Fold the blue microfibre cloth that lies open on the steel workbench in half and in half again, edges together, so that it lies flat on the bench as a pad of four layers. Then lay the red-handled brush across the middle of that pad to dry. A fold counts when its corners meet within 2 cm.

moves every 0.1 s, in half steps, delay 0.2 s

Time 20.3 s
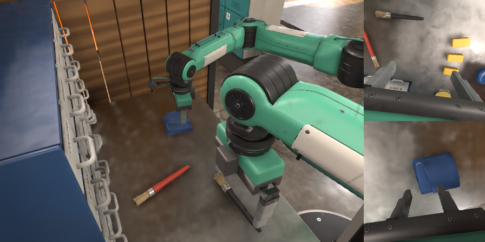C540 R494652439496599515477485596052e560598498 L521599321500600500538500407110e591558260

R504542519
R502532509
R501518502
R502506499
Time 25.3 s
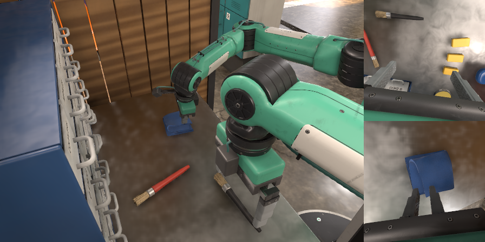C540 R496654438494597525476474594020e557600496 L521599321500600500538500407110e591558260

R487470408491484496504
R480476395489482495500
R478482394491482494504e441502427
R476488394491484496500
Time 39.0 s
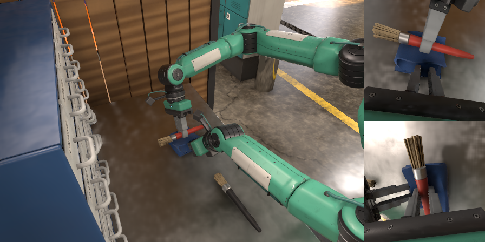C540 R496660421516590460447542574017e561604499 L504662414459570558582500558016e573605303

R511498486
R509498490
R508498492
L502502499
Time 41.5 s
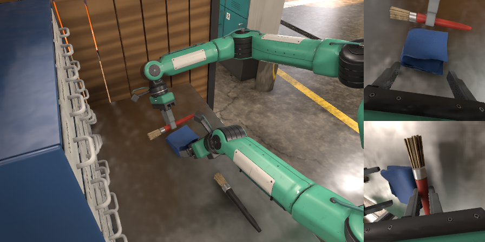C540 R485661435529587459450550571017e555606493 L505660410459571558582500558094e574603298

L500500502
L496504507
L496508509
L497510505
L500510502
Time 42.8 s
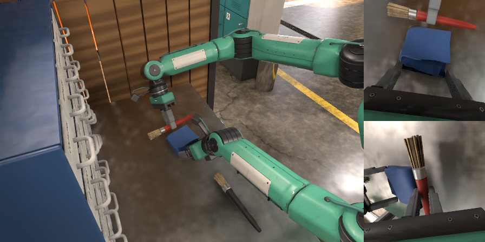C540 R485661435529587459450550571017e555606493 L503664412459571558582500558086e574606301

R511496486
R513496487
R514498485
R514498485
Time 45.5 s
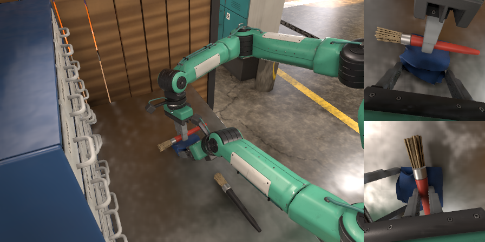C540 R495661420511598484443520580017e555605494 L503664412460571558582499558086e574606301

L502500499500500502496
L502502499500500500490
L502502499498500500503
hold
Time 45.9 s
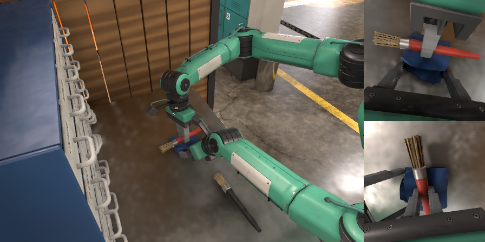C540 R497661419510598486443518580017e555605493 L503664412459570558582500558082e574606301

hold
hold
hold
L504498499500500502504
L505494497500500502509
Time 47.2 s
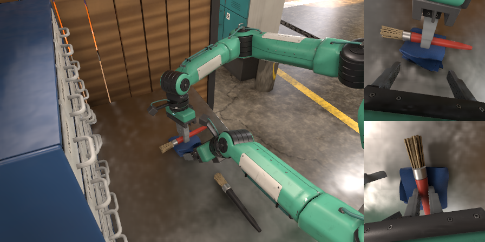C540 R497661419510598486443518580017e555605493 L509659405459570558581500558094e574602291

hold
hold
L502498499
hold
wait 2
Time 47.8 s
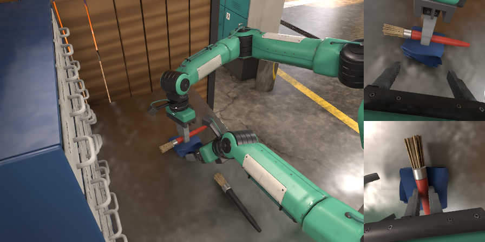C540 R497661419510598486443518580017e555605493 L510658404459571558582500558094e574601290

L504496499
L507496497
hold
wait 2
R502494499 L503496503500494500488
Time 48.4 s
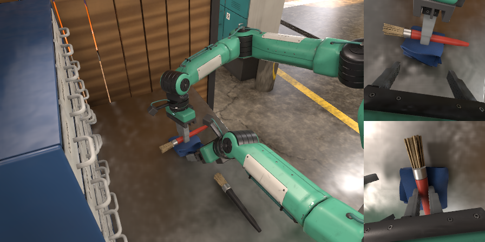C540 R497661419510598486443518580017e555605493 L510658404459571558582500558094e575601289

R504488499 L506496510500488500465
R501480502 L509496514498484500500
R501476506 L510494517498480500472
R498478508492502498500 L512494519500476500500
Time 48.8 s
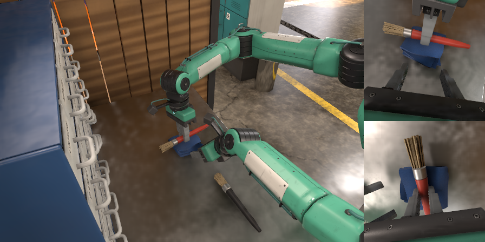C540 R497659419510598486443518580017e555604493 L511658405455571554577500564059e574600292

R498482508482502496500 L512494519500476500488
R498486508479502493500e513492513 L512496517500478500500
R498488508477502493500 L510496517501480502500
R498492508479502493500 L507496512501484502500
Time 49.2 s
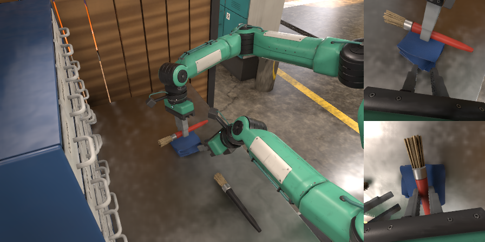C540 R496656421513596476445527579017e558603496 L513657410447571546565500576026e573601297

R501496504481502493500 L506496508500490500500
R501496502486502497500
R502496500490500498500
hold
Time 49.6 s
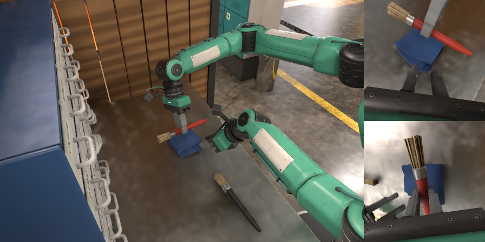C540 R495655422517591462447540575017e560603498 L514657412443571541558500581026e573602301

hold
hold
L502500500497496505503
L500500502493492511504e499496520
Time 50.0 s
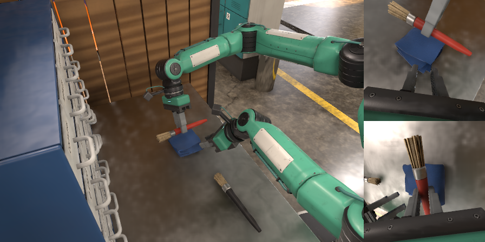C540 R495655422517590461447542574017e560603498 L514656412443571541559500581026e573602300

L497502505490490516500
L492506506490490518500
L492512508490492516500
L490516506492492515500
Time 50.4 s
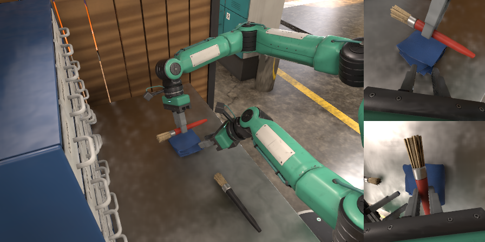C540 R495655422517590461447542574017e560602498 L513657413435568534554509584030e573601304

L495514503
L500510500
hold
L502500499
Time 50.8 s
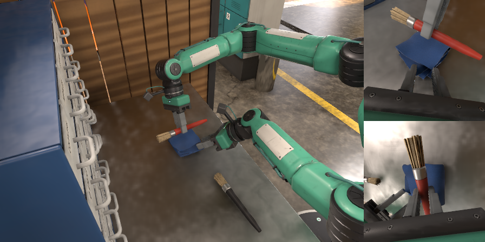C540 R495655422517590461447542574017e560602498 L511661414428563529549517586030e573604310

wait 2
L502500499
L502502500
L500504500
L502504500
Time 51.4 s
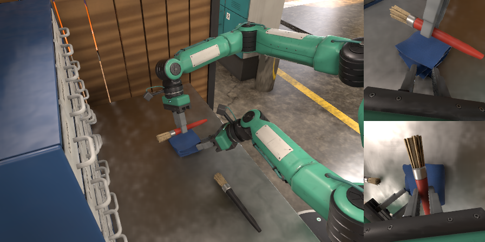C540 R495655422517590461447542574017e560602498 L511661414428563529549517586030e573604310

L502504499
L502502499
L502502499
hold
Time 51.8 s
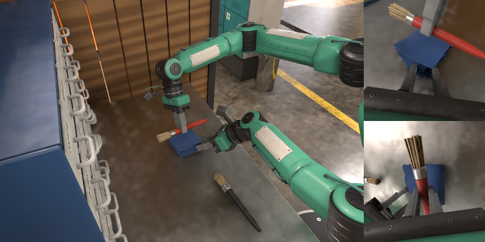C540 R495655422517590461447542574017e560602498 L510663414428563529549517586030e574605310

L504502499498500501495
L504502501496500501500
L503502503496500501492
L505500503496500501500
L505500503495500503497
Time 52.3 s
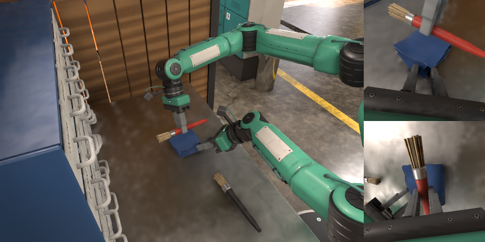C540 R495655422517590461447542574017e560602498 L511663414428563528549518586025e574605311

L505502503495500503500
L504502501493500503497
L505502503493500504500
L505502503493500503500
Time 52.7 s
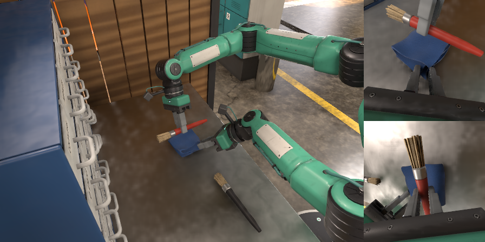C540 R495655422517590461447542574017e560603498 L511663415426562526548521585017e574605313

hold
L502502499
hold
hold
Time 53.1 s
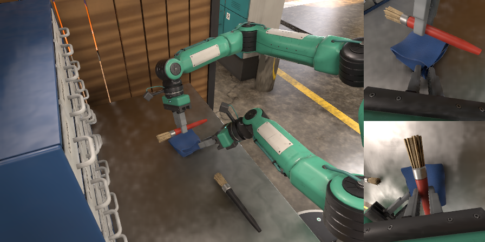C540 R495655422517590461447542574017e560602498 L511663416425562524548526584014e574604315

R504498499505496503500 Le508556494
R505498497509490504500 L502500499
R508496494515482508500
R512496491519476508500
R517498488522474509500
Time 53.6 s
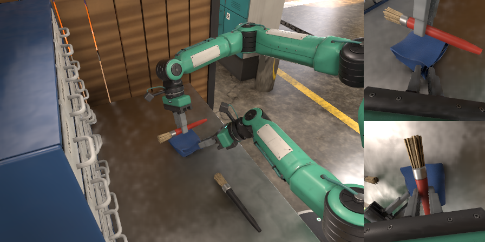C540 R495655422517592466443538573017e559603497 L512663416425562524548526584014e575610313

R520498486523472507500
R518498486521472505500
R515502487519474505500
R512504491520476503500
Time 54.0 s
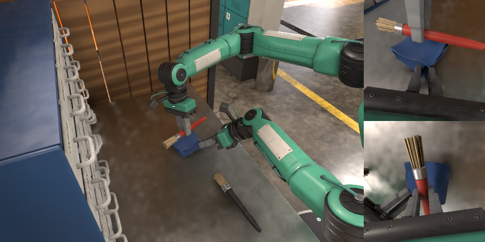C540 R498655420517597482429524566017e556603494 L511663416425562524548526584014e575610313

R508504494516480502500
R503506497
R499506498502498500500 L502502499
R497506497
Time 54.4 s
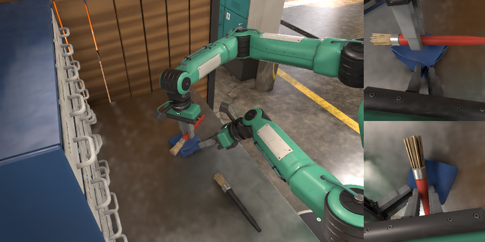C540 R500656418516599499417514554017e551604489 L511663416425562524548526584014e575610314

R495506495
R495506495
R495506495 L502500499
R495506495
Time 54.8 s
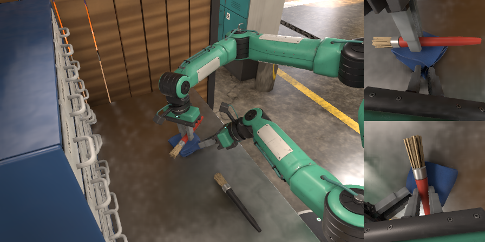C540 R499658417516599500417514554017e550605487 L511663416425562524548526584014e575610313

R495504495
R499502498
hold
R502500500
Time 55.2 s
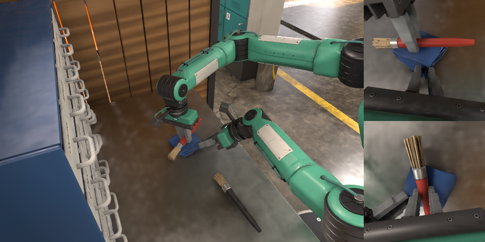C540 R498660416516599500417514554017e549606486 L512663416425562524548526584014e575610313

R502498499
hold
hold
L502502499
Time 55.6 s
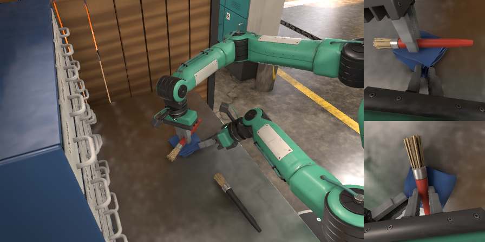C540 R498660416516599500417514554017e549606486 L512663416425562524548526584014e575610313

R502500499499500504500
R502502499499502506500
R502502499497504505500 L502500499
R504502499495504505500
R504504499493506504500
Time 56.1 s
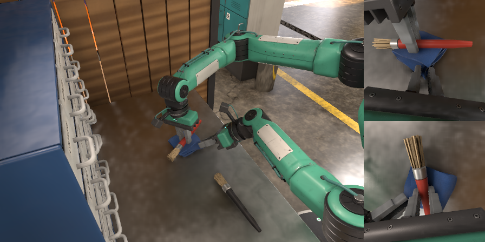C540 R498661416514599499417512554017e550606487 L512663416425562524548526584014e575610313

R505504497493506504500
R505504497495506505500
R503502497495506505500
hold
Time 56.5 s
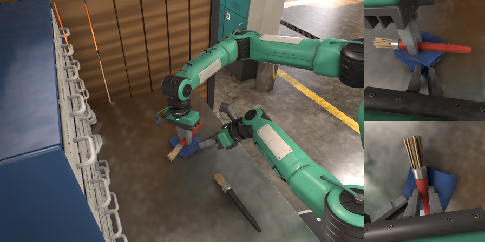C540 R498662416511599494419512557017e552606490 L512663416425562524548526584014e575610313

R504498499 L500502498
hold
R502500499
hold
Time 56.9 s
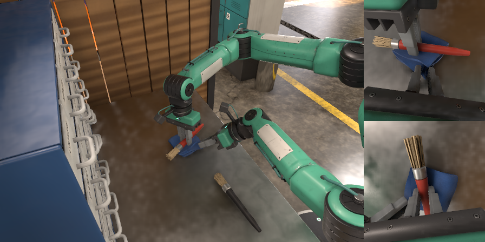C540 R498662416508599491420512559017e553606491 L511663416425562524548526584014e575610313

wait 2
L503496497
L503490495
L506486491
L511484488502500499506
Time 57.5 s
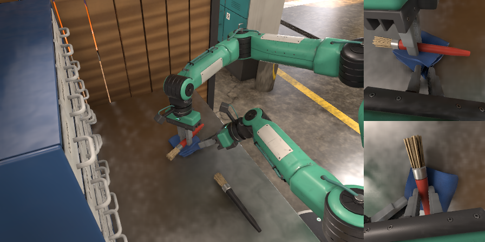C540 R498662416508599491420512559017e553606491 L512662416425562524548526584014e574610313

L519478482509504490500
L524474477515508481503
L524476477520510478500
L523480483520510478500
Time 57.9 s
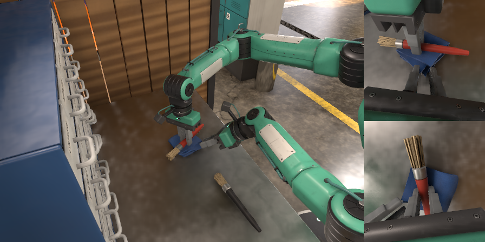C540 R498662416509599491420512559017e553606491 L514659413428564526550522584020e574609309

L515486489514508483500
L507492496509506490500
L504496501505502495500
hold
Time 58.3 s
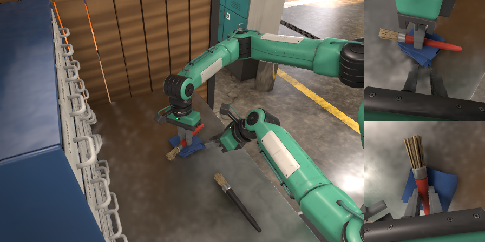C540 R498662416508599491420512559017e553606491 L518655409441570540558502582023e575609297

L502500499500500500500
hold
R502500500500500500513 L503496497500500500503
L509488490500502500500
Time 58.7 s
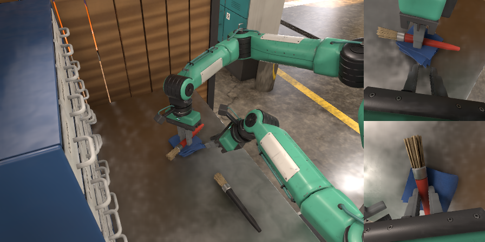C540 R498662416508599491420512559017e553606491 L518655410442571541558500581023e575610297

R502498499 L517476479500504500503
L533460463500506500500e502474455
R504496499 L547446449500508500503e504460437
R504486499 L555442443500508500500
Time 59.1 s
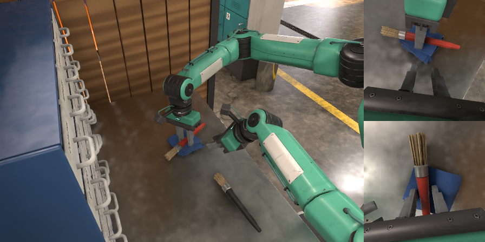C540 R498662416509599491420512559030e553606491 L521651405444571543560500580029e575607291

R504474499502500500500 L557442440500508500504
R508460500507508504500 L559442440500508500500
R517456498517518508500 L561444440500508500504
R526464494526528512500 L561448442500510500500
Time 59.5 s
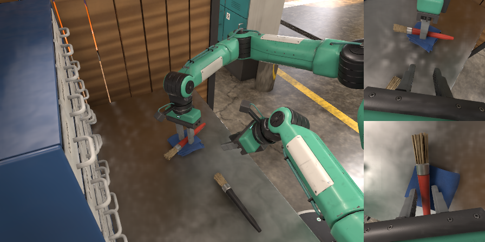C540 R499657416508599493421510561030e553605491 L533639393446570546565500576036e578599275

R533478491531534518500e488498489 L556454445500510500500e527466437
R533492489532538520500e479494477 L540466460500510500500e519472453
R533502489532538522500e473500467 L527478480500508500500
R527510492531538524500 L514492491
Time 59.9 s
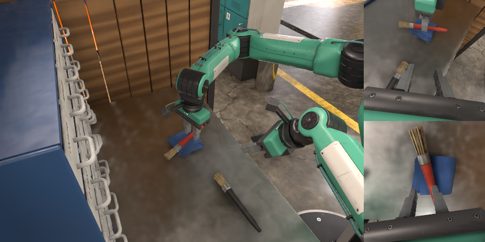C540 R505652414497599514438487578030e550603488 L543629381449570550570500571040e584593262

R522516493527534525500
R514512495520526521500e478504470
R509508498513516513500e483490477
R504502499507508506500e490490489
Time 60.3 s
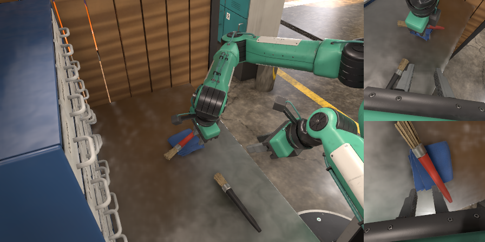C540 R509656413486593535463463585030e545605481 L545629380450570550571500570040e584592260

hold
hold
hold
R500506500500500500503
R498516501
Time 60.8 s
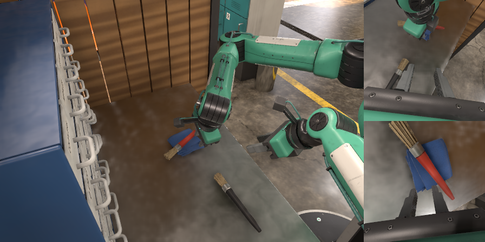C540 R509656413485591538467459585030e544604480 L545628381450570550571500570040e584592260

R498524501 L502498499
R498528501
R500524500
R502514500
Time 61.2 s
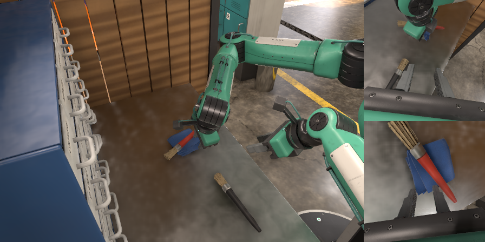C540 R509659413485591538467459585033e544605480 L545628380450570550571500570040e584592260

hold
R502500499500500502497
hold
R502498499500500500500
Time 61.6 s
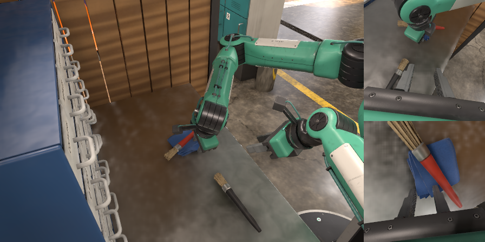C540 R508663414485591538467459585033e544606480 L545628380450570550571500570040e584592260

hold
hold
R502500499498500500500
R502502499496500499500
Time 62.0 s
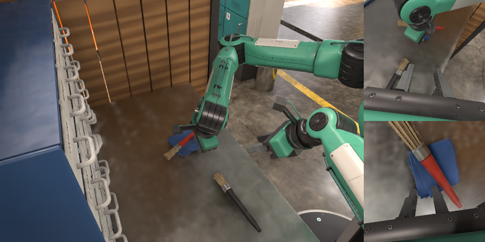C540 R508663413485591538467459585030e544606480 L545628380450570550571500570040e584592260

R504504501494500499500
R504504501495500497500
R502504499495500497500
hold
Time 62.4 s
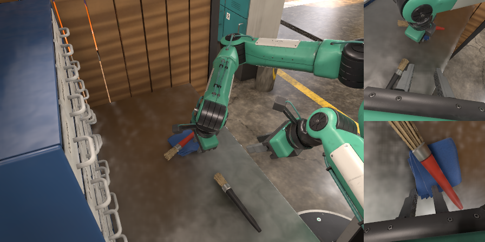C540 R508664413486593535466463586030e545606481 L545628380450570550571500570040e584592260

R502500499
hold
R502498500502500500495
hold
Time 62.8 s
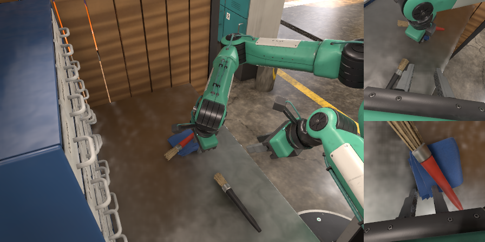C540 R508665413487593533466464587030e546606482 L545628380450570550571500570040e584592260

R501500502503500503497
R501500502505500503500
R501498502507500504496
R499498504507500504500
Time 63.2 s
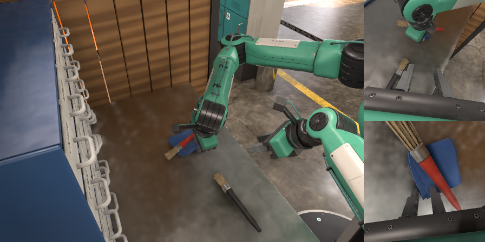C540 R508665414486592536467462586023e545606481 L545628380450570550571500570040e584592260

R499500504510500502496
R501500502512500503500
R502498500509500504500
R502498500
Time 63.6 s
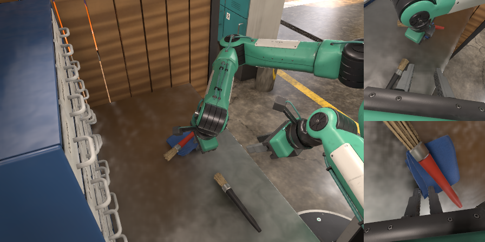C540 R508665415484589542468454583016e544607479 L545628380450570550571500570040e584592260

hold
hold
hold
R502494499
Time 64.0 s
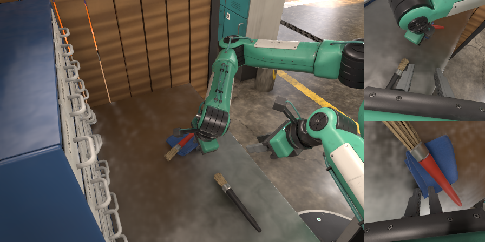C540 R508665415483588544468453582016e543607479 L545628380450570550571500570040e584592260

R505488497
R505482497
R503476495498500500503e496482499
R504466491491496496500
R506460485483494492505
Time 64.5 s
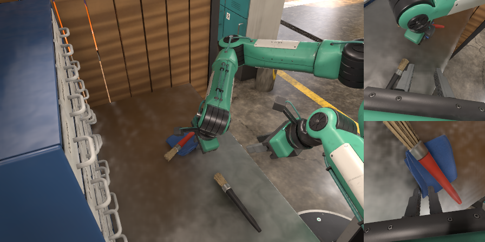C540 R508663415483588544468453582016e543607478 L545628380450570550571500570040e584592260

R508462483476492490500
R506466483474492490500
R505478489480494491500
R503490495487496495500
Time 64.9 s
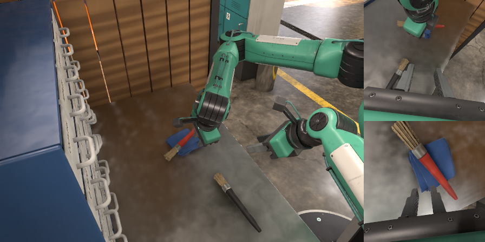C540 R509656412486593533463464586024e545602482 L545628380450570550571500570040e584592260

hold
R502498499498500500500
hold
hold
